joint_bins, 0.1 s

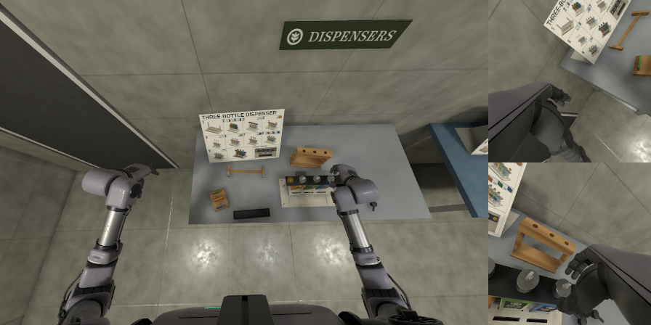R joints -14 28 111 8 -62 34, 417 -426 174, 1 0 -100, 94 -34 0, 42, tips 15 18 124, 23 76 125, 5 75 125, -11 40 66, -27 38 59. L joints -6 35 122 29 -88 -2, 394 404 240, -22 22 -95, -92 26 28, 96, tips 15 12 123, 26 -105 124, 5 -106 125, -16 -106 122, -40 -102 103. Torso joints 729. Base. Camera 216 -1 917, 36 -1 -93, -3 -100 0

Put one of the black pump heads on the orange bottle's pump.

123 142 129 133 130 143 112 128 128 128 128 128 128 128 128 128 128 128 128 128 128 128 128 128 128 128 128 128 255 128 128 128 128 128 128 128 128 128 128 128 128 128 128 128 128 128 128 128
